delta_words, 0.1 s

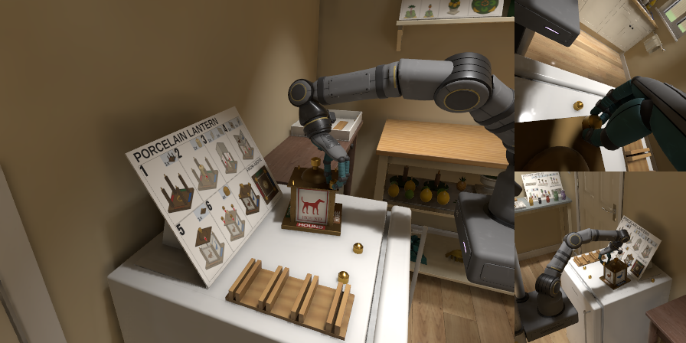R 170 326 678, 0 100 0, 48 0 -88, 17, tips 12 24 105, 18 54 106, 3 53 105. Base. Camera 459, -1 40 92, 100 3 0

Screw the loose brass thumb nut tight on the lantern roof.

R down 1 near 1 cw 22 close 16t504529486i499480491m501492495 B500500500
